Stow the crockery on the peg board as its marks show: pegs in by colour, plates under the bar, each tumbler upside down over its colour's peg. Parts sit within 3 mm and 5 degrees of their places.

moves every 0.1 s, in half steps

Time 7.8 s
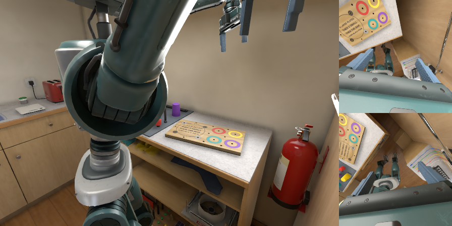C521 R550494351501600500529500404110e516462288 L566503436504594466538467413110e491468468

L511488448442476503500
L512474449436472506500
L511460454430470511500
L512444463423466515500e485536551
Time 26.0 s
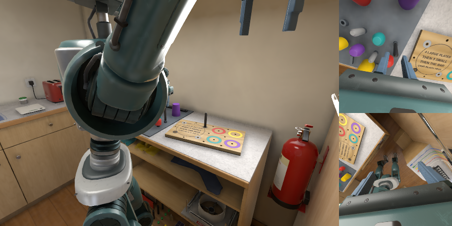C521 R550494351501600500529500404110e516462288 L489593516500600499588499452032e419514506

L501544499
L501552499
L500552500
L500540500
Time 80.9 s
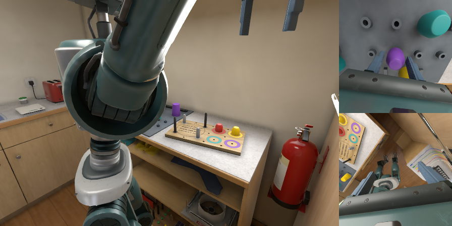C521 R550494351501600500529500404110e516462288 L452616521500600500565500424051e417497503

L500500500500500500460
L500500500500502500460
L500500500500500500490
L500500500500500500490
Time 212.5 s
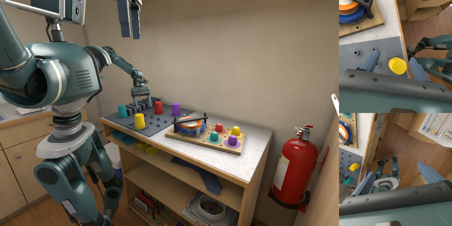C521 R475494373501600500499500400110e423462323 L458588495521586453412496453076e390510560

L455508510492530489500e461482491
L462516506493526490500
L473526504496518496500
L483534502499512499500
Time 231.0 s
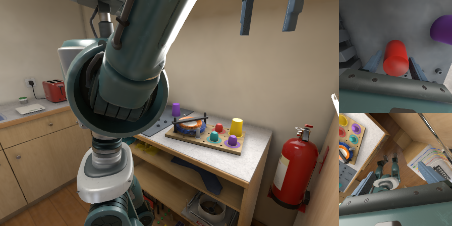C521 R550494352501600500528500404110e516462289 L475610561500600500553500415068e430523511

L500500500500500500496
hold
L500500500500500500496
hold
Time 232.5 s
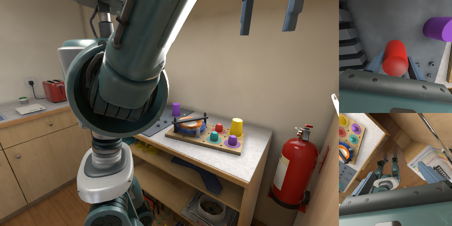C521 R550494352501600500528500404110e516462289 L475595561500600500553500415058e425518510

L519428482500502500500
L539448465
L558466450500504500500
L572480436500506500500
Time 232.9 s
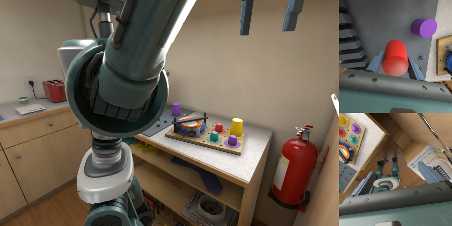C521 R550493352501600500528500404110e516462289 L483583554500600501551501414058e424516510

L581486431500506500500
L585490427499506499500
L585492427499506499500
L584492425500506500500
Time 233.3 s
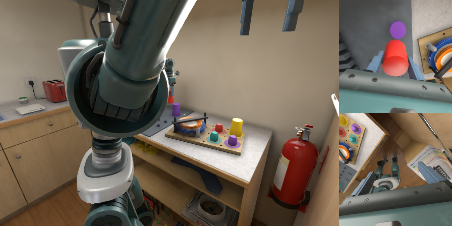C521 R550494352501600500528500404110e516462289 L498581541500600501548500412058e430520511

L584492425500506500500e559522510
L585492427500506500500e565520507
L585490427499506499500e571518504
L584492425500506500500
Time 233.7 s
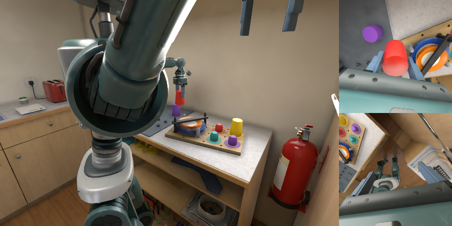C521 R550494351501600500528500404110e516462289 L516579526500600501544501410058e444525512

L585490427500506500500
L585492427499506499500
L585492427499506499500
L584492425500506500500
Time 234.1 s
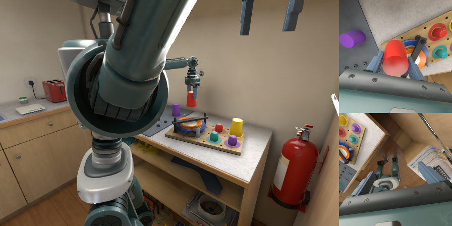C521 R550493352501600500528500404110e516462289 L534578510501600500540500408058e461529511

L584490425500506500500
L584490425500506500500
L583492428500506500500
L583492428500506500500e587496455
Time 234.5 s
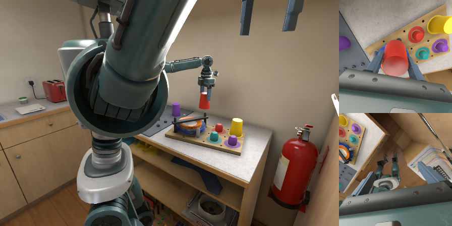C521 R550493352501600500528500404110e516462289 L554575492500600500536500407058e481531503

L581494428500506500500e584492449
L573502435501506499500e573496449
L559518449
L540538467499502499500
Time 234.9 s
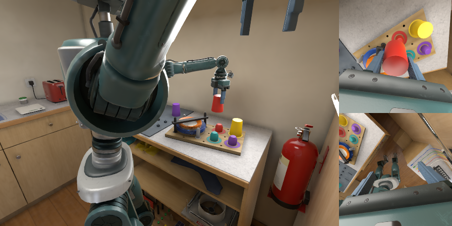C521 R550494351501600500528500404110e516462289 L569576479500600501532501405058e496531493

L522556482499502499500
L507566493
L501564499
L500552500
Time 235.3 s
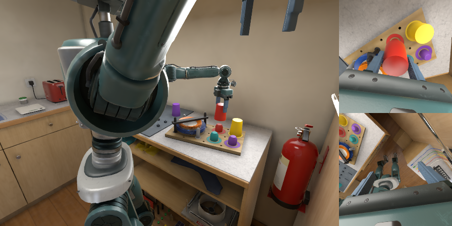C521 R550494352501600500528500404110e516462289 L572589476501600500531500405058e498536490

L500534500
L500518500
hold
hold
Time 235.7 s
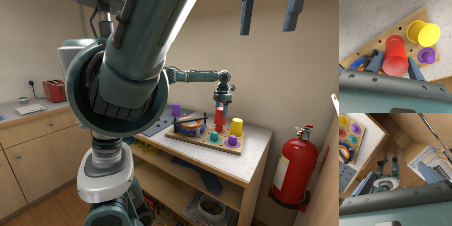C521 R550494352501600500528500404110e516462289 L572594476501600500531500405058e498539489

hold
L500504500
L500512500
L500524500
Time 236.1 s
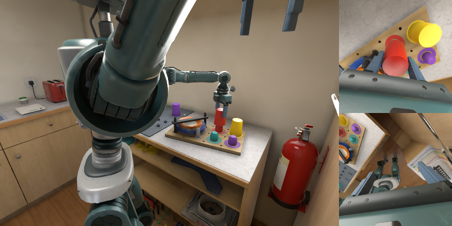C521 R550494352501600500528500404110e516462289 L572596476501600500531500405058e498539489

L501534501
L499542501
L499542501
L500534500
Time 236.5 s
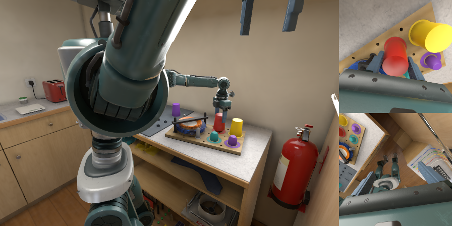C521 R550494352501600500528500404110e516462289 L572603477501600500531500405058e498542488

L500524500
L501514499
L500508500
L500504500
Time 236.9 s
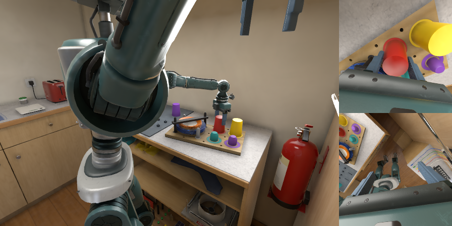C521 R550494352501600500528500404110e516462289 L572607476501600500531500405058e498544487

hold
hold
L500500500500500500518
hold
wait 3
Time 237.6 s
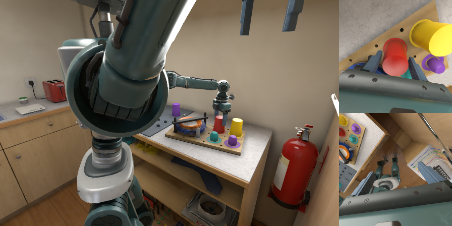C521 R550494352501600500528500404110e516462289 L572607477501600500531500405072e498544487

hold
L500498500
L500490500e500488506
L500478500
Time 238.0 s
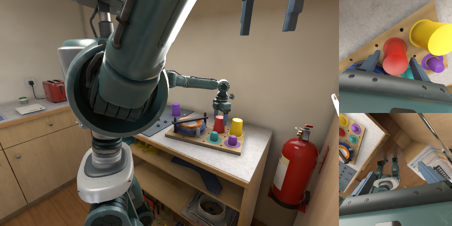C521 R550494352501600500528500404110e516462289 L572606476501600500531500405076e498543487

L499458501
L496444504
L486440517
L472448532
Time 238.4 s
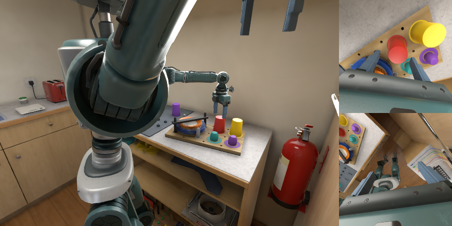C521 R550494351501600500528500404110e516462289 L570595479501600500531500405076e496539490

L455468551
L441484568
L431496581499502501500
L428502583
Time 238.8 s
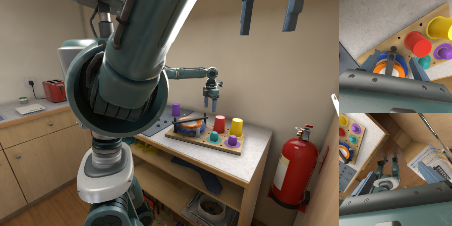C521 R550494352501600500528500404110e516462289 L559591491501600500531500405076e484537500

L426504585e426486541
L426504585501502501500
L425504586
L426504585
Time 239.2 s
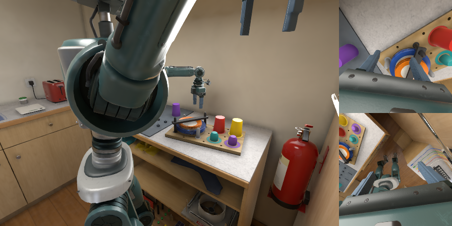C521 R550494352501600500528500404110e516462289 L541592512500600500529500404076e469534508

L426504588
L428504586500502500500
L425504586
L426502585
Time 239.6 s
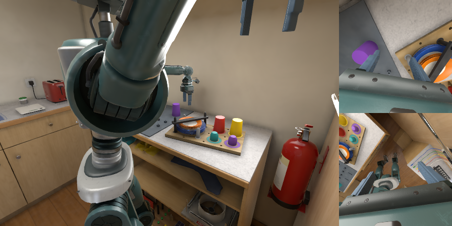C521 R550494352501600500528500404110e516462289 L528593528500600500528500404076e455532511

L428504583
L431506581500502500500
L441510568
L454514553
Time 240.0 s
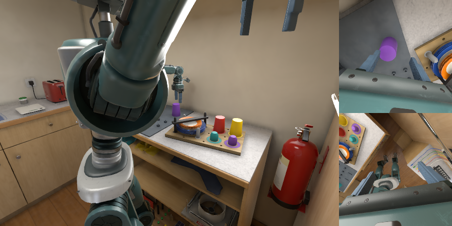C521 R550493352501600500528500404110e516462289 L513594544500600500528500404076e446529512

L471516533
L486512517
L496506507
L499502501
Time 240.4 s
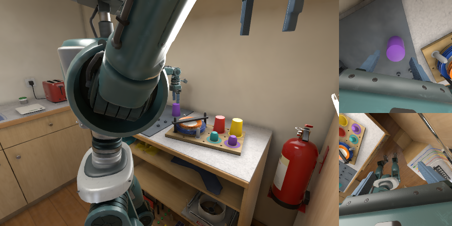C521 R550494352501600500528500404110e516462289 L509596549500600500528500404076e445529512

hold
hold
L503508500
L503516500
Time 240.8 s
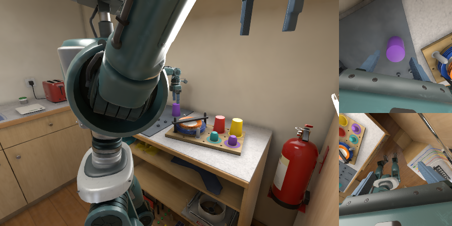C521 R550494351501600500528500404110e516462289 L509597549500600500528500404076e445529512

L503530500
L501540501
L501546501
L500546500e513510499
